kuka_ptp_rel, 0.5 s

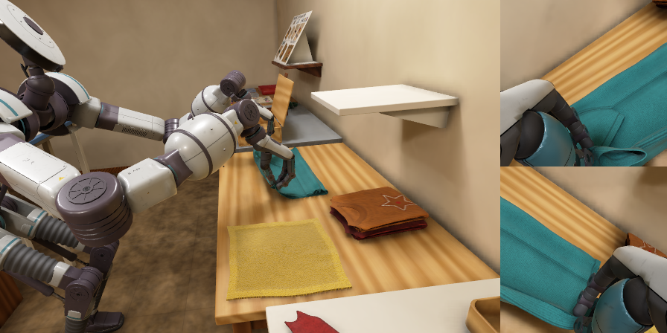R joints 107 38 -66 91 52 -81 48, 886 -156 60, -9 0 -100, 100 0 -9, 0, tips 22 51 151, 31 69 154, 6 68 153. L joints 93 25 -35 93 35 -100 33, 876 150 107, -10 0 -100, -100 0 10, 0, tips 22 -52 152, 29 -70 155, 6 -65 153. Torso joints 290. Base. Camera 763 -1008 493, 5 92 -40, 99 -8 -7

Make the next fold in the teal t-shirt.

R: PTP_REL {A1 0.77, A2 -2.13, A3 0.22, A4 -4.82, A5 2.65, A6 -1.01, A7 -2.74}
L: PTP_REL {A1 2.71, A2 -2.82, A3 -0.89, A4 -10.02, A5 -0.08, A6 2.50, A7 -3.33}
